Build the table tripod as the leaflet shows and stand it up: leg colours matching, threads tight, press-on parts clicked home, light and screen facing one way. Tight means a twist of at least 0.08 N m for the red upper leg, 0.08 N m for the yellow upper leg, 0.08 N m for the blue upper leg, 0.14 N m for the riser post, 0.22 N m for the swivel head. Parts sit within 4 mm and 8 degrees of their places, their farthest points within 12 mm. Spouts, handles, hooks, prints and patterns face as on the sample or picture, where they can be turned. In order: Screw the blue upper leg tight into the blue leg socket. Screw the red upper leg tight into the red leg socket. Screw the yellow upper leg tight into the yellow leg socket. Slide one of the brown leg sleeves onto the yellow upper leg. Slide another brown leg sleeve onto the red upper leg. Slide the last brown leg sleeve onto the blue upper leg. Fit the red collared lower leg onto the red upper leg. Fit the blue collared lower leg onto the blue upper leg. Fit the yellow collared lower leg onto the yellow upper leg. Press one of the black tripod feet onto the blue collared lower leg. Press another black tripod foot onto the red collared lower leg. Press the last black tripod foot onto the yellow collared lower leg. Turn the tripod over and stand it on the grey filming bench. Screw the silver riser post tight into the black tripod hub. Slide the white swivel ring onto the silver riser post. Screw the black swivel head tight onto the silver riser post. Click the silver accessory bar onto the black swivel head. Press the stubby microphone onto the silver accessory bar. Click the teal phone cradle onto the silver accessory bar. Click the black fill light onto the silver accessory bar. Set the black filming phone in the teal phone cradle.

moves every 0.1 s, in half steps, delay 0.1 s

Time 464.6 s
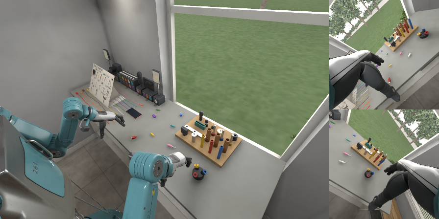C541 R502637318500600500576500565096t515488623i521606624m504606625e466622240 L427640377500600500425500434096t515512623i521394624m504394625e361646361

hold
E509500
E532500
E564500
E596501
E621501
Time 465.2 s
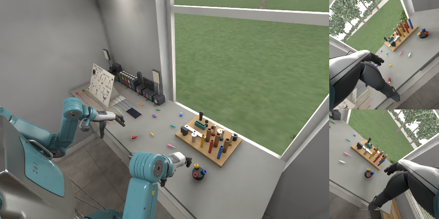C541 R502637318500600500576500565096t515488623i521606624m504606625e466622240 L427640377500600500425500434096t515512623i521394624m504394625e361646361

E633501
E632501
E616501
E588501
E553500
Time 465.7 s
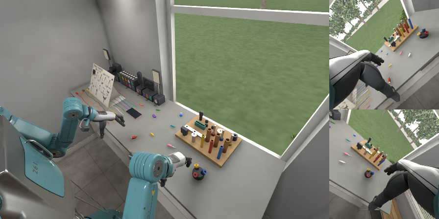C541 R502637318500600500576500565096t515488623i521606624m504606625e466622240 L427640377500600500425500434096t515512623i521394624m504394625e361646361

hold
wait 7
Li501500500m501500500
Li502500500
Li502500500m502500500
hold
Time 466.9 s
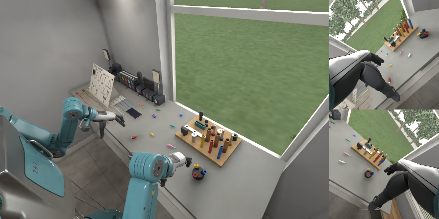C541 R502637318500600500576500565096t515488623i521606624m504606625e466622240 L427640377500600500425500434096t515512623i523395624m505394625e361646361

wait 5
Ri501500500m501500500
Ri502500500m502500500
Ri502500500
hold
hold
hold
hold
R494506508504498502500t500502501i500497501m500497500 L503502510504506500500t500498501i501506501m500503500
R485514517510496503500t500504501i500495501m500498500 L507506524508512502500t500492501i501511501m500508500e490498537
R472520532516494507500t500516504i500490503m500492501 L508510542510518503500t500488501i500514501m500512500e480492569
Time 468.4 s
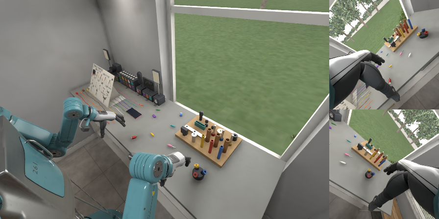C541 R501638319499600502575499566096t515489623i523604625m506605625e466623240 L427640379500600502423501437096t515511623i524399625m506396625e361646361

R460524546523490511500t500503501i500498501m500499500 L507514560514524505500t500487501i500512500m500512500e469486592
R445528563531486516500t500498500i501502500m500499500 L502516580516530507500i500511500m500512500e456476610
R434530574535484520500 L495516596515532509500i500511500m500512500e446464617
R424526580535484526500 L484512607508526508500t500497498i500511500m500512500e445464595
R416520582534482532500 L472504610502520508500t500493499i500512500m500512500
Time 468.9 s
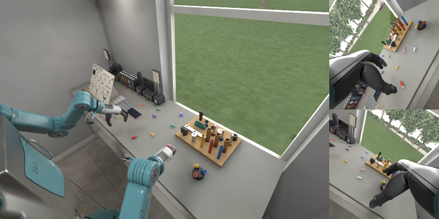C541 R486645336483595526568492573094t515492624i524600626m506602626e458632242 L427644400495599516409502458065t515496625i524418626m506415625e351641387

R410516581532484536500 L460494606498512506500t500490500i500505500m500512500
R408512577530486540500 L451484603496504504500t500489500i500506500m500505500
R406512575526486545500 L443476601492498502500t500489500m500505500
R406512575522488547500 L439466597490494499500t500490500
R406514577519492551500 L437458589490488495500t500489498i499507498m500508498
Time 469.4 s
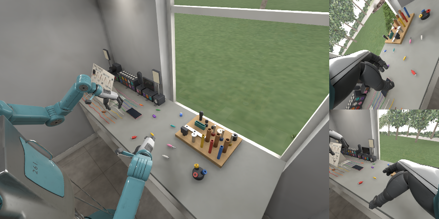C541 R460648358447572545560494580095t515491624i524600626m506602626e447643253 L415640428492599512407497463039t515482625i524429626m506428625e339633401

R406518579517496551500 L436454581488484493500t500499500i500501500m500501500
R408526579512498547500 L442454571490486493500t500497500i500501500m500502500
R410532581510498540500e472508548 L449458559492488492500t500501501i500497501m500497501
R412534585507498528500e504494540 L462468542494488494500i500498500
R416536582505498518500e518486543 L475478527496492496500
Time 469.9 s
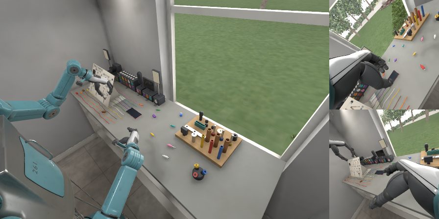C541 R436652378422539549556508583095t515491624i524600626m506602626e435649268 L401630446498600503411499454030t515476624i524431625m506431625e331626409

R414532577506496506500e513484551 L487488515498496496500
R416528571508494496500e489490559 L494494506498498498500
R425520558507494490500e473496555
R436512545507494488500 L500500500
R456506530505494490500
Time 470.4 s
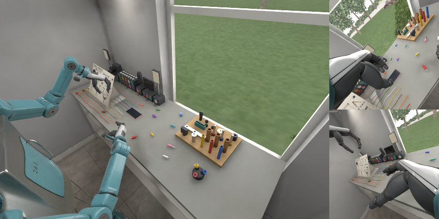C541 R413660397418533547551505586095t515491624i524600626m506602626e434646282 L397626449500600500413500450032t515477625i524430625m506429625e329624410

R471504520504496492500
R484502509
hold
hold
hold
Re516494499
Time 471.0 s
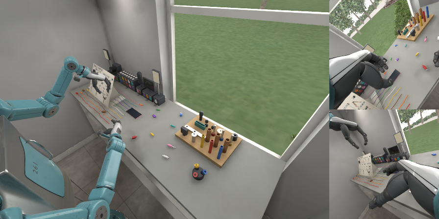C541 R406661402419536546549500587095t515491624i524600626m506602626e431645287 L397626449500600500413500450032t515477625i524430625m506429625e329624410

R500500500e540484502
Re554474503
Re556470505
Re553466509
Re549466511
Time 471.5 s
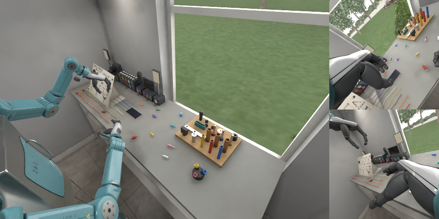C541 R406661402419536546549500587095t515491624i524600626m506602626e441641287 L397626449500600500413500450032t515477625i524430625m506429625e329624410

Re543464514
Re535468514
hold
hold
hold
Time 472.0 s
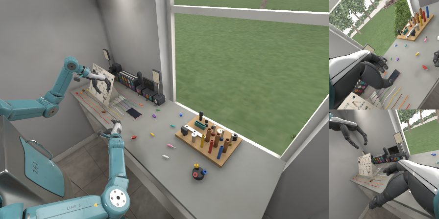C541 R406661402419536546549500587095t515491624i524600626m506602626e450633290 L397626449500600500413500450032t515477625i524430625m506429625e329624410

B501500499
B505497490
B513491475
B521486459
B527481447
B532478438
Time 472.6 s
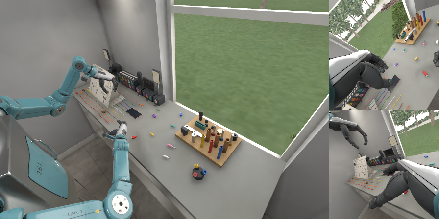C541 R419661400422536552555500583095t515491624i524600626m506602626e456633284 L413626447500600500410500456032t515477625i524430625m506429625e344624413

B534476433
B534476433
B531478438
B527481447
B521486459
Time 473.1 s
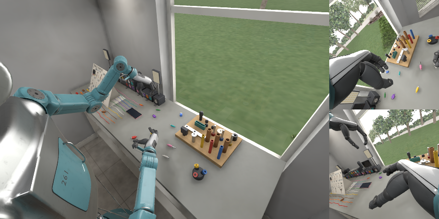C541 R465661383437536569574500567095t515491624i524600626m506602626e471633262 L472627430499600500402499480032t515477625i524430625m506429625e395624415

B513491474
B505496489
B505499490
B514499478
R504502500 B525496462
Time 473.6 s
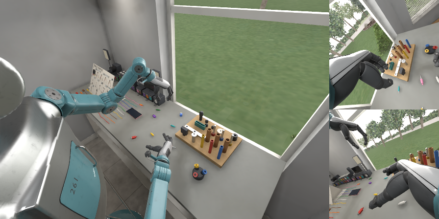C541 R481661373444536575580500560095t515491624i524600626m506602626e476633253 L492626420500600500401500490032t515477625i524430625m506429625e414624412

B534494448
B539492438
B542492434
B542492434
B539492438
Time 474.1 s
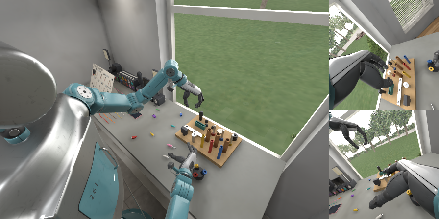C541 R513661357461536585591500542095t515491624i524600626m506602626e484633239 L533626400500600500400500510032t515477625i524430625m506429625e456624408

B533493447
B525495459
B516497474
B506499490
hold
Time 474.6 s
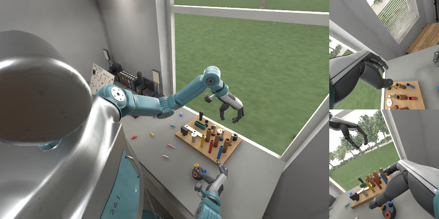C541 R539661335477536590597500525095t515491624i524600626m506602626e489633226 L567626374499600500404499528032t515477625i524430625m506429625e492624396

hold
hold
hold
hold
hold
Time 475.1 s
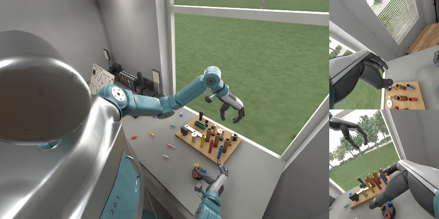C541 R539661335477536590597500525095t515491624i524600626m506602626e489633226 L567626375500600500404500528032t515477625i524430625m506429625e492624396

hold
R500504500 L500504500
R500512500e496518502 L500512500e499508507
R500524500e492538503 L500524500e499518510
R500536500e489552504 L500536500e501530511
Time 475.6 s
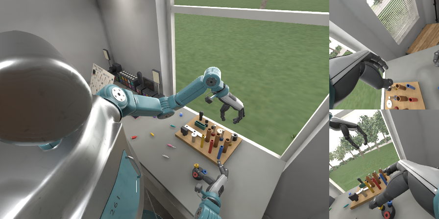C541 R539662335477536590597500525095t515491624i524600626m506602626e489634226 L567627375500600500404500528032t515477625i524430625m506429625e492625397

R502544501e492554503 L502544501e498538511
R500554500e493556505 L501554498e497544510
R500552500e495554503 L500552500e497542510
R500546500e495554503 L500546500e499540510
R500542500e492556503 L500542500e502540507
